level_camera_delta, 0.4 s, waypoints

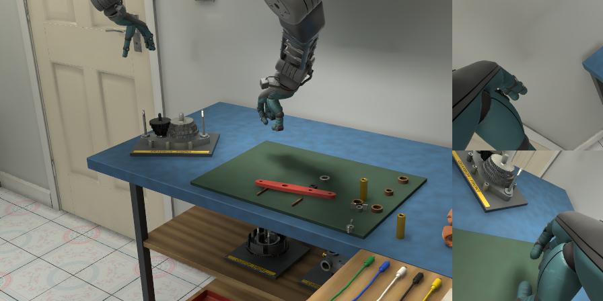R 90 556 1489, 0 100 0, -40 0 92, 20, tips 17 23 106, 17 72 107, 6 43 74, -10 40 66. L -321 461 2059, 0 100 1, -70 1 -72, 96, tips 15 12 123, 21 -106 124, 4 -106 125, -13 -107 122. Base. Camera 1473, -2 38 92, 100 5 0

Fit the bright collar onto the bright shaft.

R635542413500475500501t500499500i500501500m500500500r500500500 L500500500 B500500500
